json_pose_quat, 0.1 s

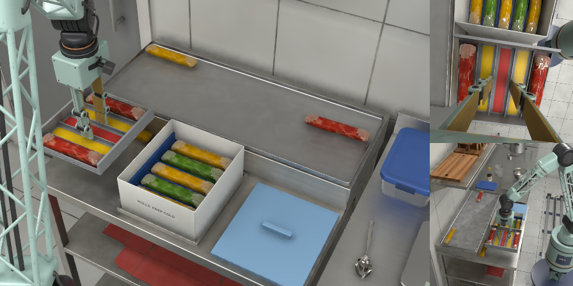R 291 -524 159, 0 0 -100, -1 100 0, 51. Base. Camera -560 349 1209, 35 -63 -69, -88 -48 0
{"arm": {"position": [0.291, -0.524, 0.159], "rotation": [0.001, 0.006, -1.000, -0.002], "gripper": 0.051}, "base": [0.000, 0.000, 0.000]}

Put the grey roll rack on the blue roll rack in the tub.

{"arm": {"position": [0.252, -0.527, 0.167], "gripper": 0.042}}
